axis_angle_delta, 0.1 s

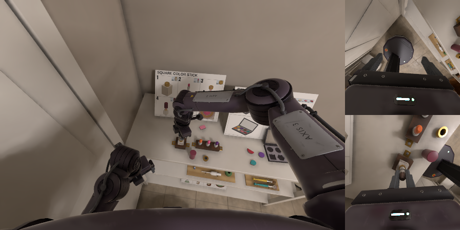R 520 -53 928, 0 0 -100, -93 -36 0, 16. L 285 132 1014, 0 -1 -100, 53 -85 0, 110. Base. Camera 130 0 1634, 60 -1 -80, -1 -100 0

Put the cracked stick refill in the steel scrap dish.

right position: 0.0 -0.2 2.8; rotation: 0.00 -0.21 -0.98 1.0; gripper: 1.0
left position: 0.0 0.0 0.0
base: 0.0 0.0 0.0
